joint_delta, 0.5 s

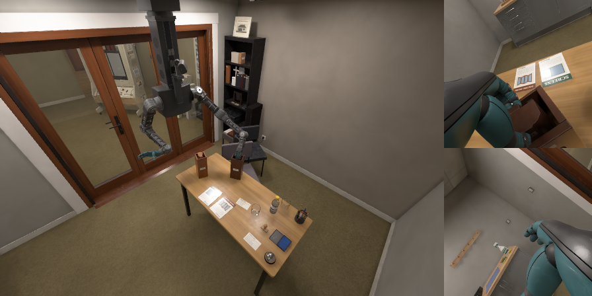R joints -36 10 -5 113 97 101 14, 234 -472 427, 57 -82 2, -82 -57 1, 96, tips 15 -31 111, 21 124 112, 4 124 113, -13 125 109. L joints 42 25 -30 43 74 -64 -74, 639 287 303, 0 0 -100, -47 88 0, 43, tips 15 -22 124, 21 -80 125, 4 -80 125, -12 -80 121. Torso joints 754. Base. Camera 1547 -738 1465, -59 52 -62, 66 75 1

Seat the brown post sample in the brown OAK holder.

R501500500499500500500500t500500500i500500500m500500500r500500500 L505500501495501497497485t502457481i500526494m501515496r500506499 B500500500
